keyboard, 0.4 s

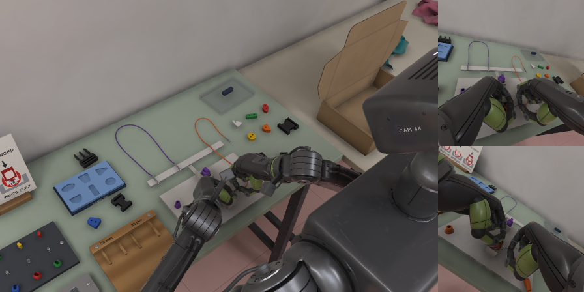R 113 867 647, -23 97 0, -71 -16 69, 0, tips 18 38 106, 19 52 108, 7 45 62, -10 43 56, -22 42 51. L 93 849 625, 67 60 43, 63 -16 -76, 0, tips 17 -42 105, 19 -51 107, 6 -45 63, -10 -43 56, -22 -41 51. Base. Camera 901, 6 74 67, 100 -8 0

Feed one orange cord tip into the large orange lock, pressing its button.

R> a2 s2 thumb -3 -10 10 index -2 9 9 middle 0 1 0 L> thumb -2 10 9 index -3 -8 8 little 0 -1 -1
